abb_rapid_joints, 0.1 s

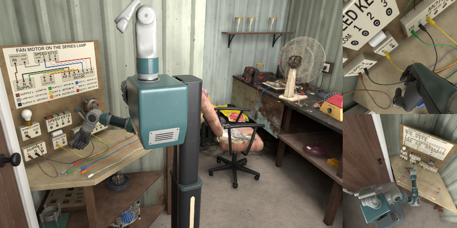R joints -26 27 42 111 44 -71 102, 374 -478 892, 74 40 -53, -8 -73 -67, 10, tips 18 29 107, 17 65 108, 7 44 74, -10 40 66, -21 39 60. Torso joints 770. Base. Camera 248 788 1520, -31 -88 -35, -94 34 0
MoveAbsJ [-25.9,27.0,41.8,111.5,44.3,-70.7,101.6], vmax, fine, tool0;
g_MoveTo 9.9;
Set_thumb [17.6,29.5,106.6];
Set_index [17.5,64.9,107.7];
Set_middle [6.6,43.8,74.3];
Set_ring [-9.9,40.3,66.2];
Set_little [-21.3,38.8,59.5];
Set_torso [770.0];
Set_base [0.0,0.0,0.0];

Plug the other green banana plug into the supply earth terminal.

MoveAbsJ [-29.5,27.3,38.3,117.3,38.4,-68.7,96.7], vmax, fine, tool0;
g_MoveTo 9.8;
Set_thumb [17.3,28.8,106.8];
Set_index [17.6,65.0,107.6];
Set_middle [6.6,43.9,74.5];
Set_ring [-10.0,40.3,65.5];
Set_little [-20.9,39.0,59.4];
Set_base [0.1,-0.1,0.0];
